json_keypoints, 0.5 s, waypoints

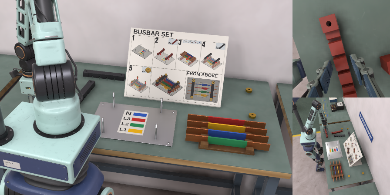R 248 213 37, -1 0 -100, 99 15 -1, 45. Base. Camera -726 -442 860, 81 19 -55, 25 -97 3
{"arm": {"points": [249.4, 213.1, 156.7, 216.4, 208.3, 37.0, 280.2, 218.0, 36.4]}, "base": [0.0, 0.0, 0.000]}

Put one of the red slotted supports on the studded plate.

{"arm": {"points": [248.8, 212.5, 146.2, 230.3, 210.5, 26.3, 266.4, 216.0, 26.1]}, "base": [-0.2, 0.1, 0.000]}
